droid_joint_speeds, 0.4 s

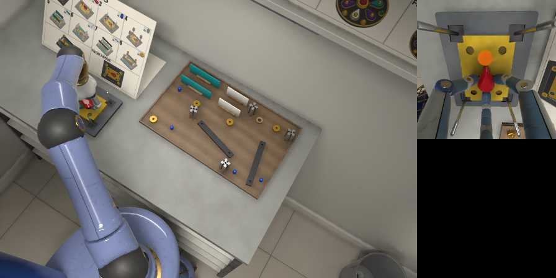R joints -61 55 -19 70 20 58 69, 426 452 891, -2 1 -100, 86 -50 -2, 31, tips 0 -25 147, 20 11 147, -20 11 147. Torso joints 563. Base. Camera 46 -154 2079, 38 15 -91, 52 -85 7

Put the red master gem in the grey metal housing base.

[-0.01, -0.08, -0.02, -0.01, -0.02, 0.09, 0.02, 0.72, 0.000, -0.005, 0.000, 0.007, 0.004, 0.000, -0.007, 0.004, 0.000, 0.000, 0.000, 0.000, 0.000]
